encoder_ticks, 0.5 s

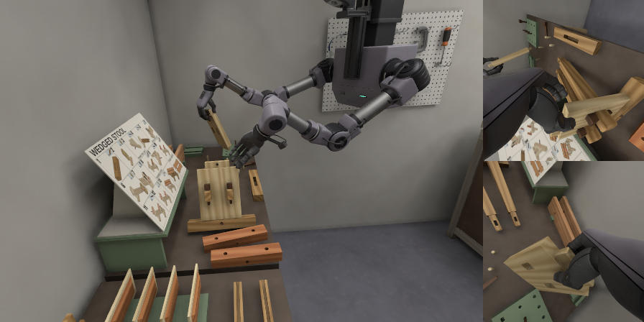R joints 62 14 62 9 -107 -19, 641 -409 1092, -32 -14 -94, 93 14 -34, 18, tips 15 29 125, 22 62 126, 5 62 125, -12 60 122, -30 57 109. L joints 45 -14 79 18 -95 -120, 692 85 1023, 75 0 -66, 33 87 37, 46, tips 15 -16 124, 23 -78 125, 5 -77 125, -14 -78 121, -35 -78 109. Torso joints 624. Base. Camera 1003 884 1416, -34 -85 -40, -92 40 -5
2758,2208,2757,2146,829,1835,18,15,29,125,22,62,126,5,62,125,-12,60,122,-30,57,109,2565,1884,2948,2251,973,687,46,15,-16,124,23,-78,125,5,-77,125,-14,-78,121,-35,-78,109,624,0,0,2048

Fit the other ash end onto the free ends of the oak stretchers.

2734,2188,2827,2248,821,1675,3,18,62,112,20,41,118,5,55,123,-12,55,120,-30,56,109,2570,1885,2931,2251,983,680,46,15,-16,124,23,-77,125,5,-78,125,-14,-77,121,-35,-78,109,624,0,0,2048
